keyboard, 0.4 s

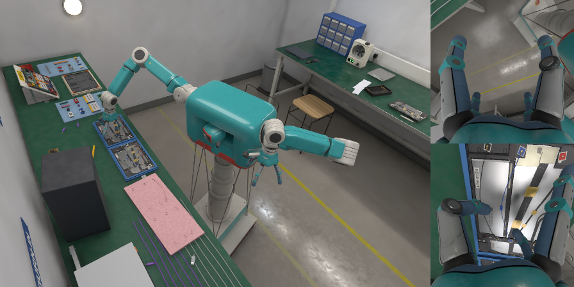R -555 1139 1359, -16 99 3, 98 16 -13, 52, tips 0 -31 112, 94 0 110, 0 34 113, -96 0 108. L 250 842 775, 0 100 0, -80 0 60, 126, tips 0 73 123, 73 0 123, 0 -73 123, -73 0 123. Base. Camera 1181, 5 67 74, 100 -7 0

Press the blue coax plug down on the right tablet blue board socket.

R> d25 f10 s32 e9 x1 middle 0 -1 -1
